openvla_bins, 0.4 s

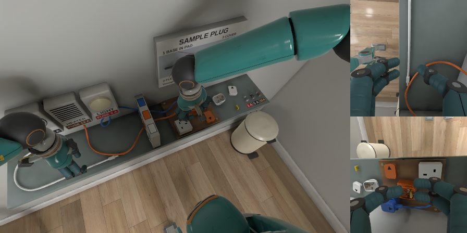R 70 -12 604, 18 38 91, -90 44 -1, 15, tips 0 -17 129, 12 15 130, -12 16 130. L -300 140 526, -5 48 87, -40 -81 43, 30, tips 0 24 146, 12 -23 147, -12 -23 147. Base. Camera 633, 5 -48 -88

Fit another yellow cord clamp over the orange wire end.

118 112 170 113 100 148 31 128 128 128 128 128 128 128 128 128 128 128 128 128 128 128 59 128 128 128 128 128 128 128 128 128 128 128 128
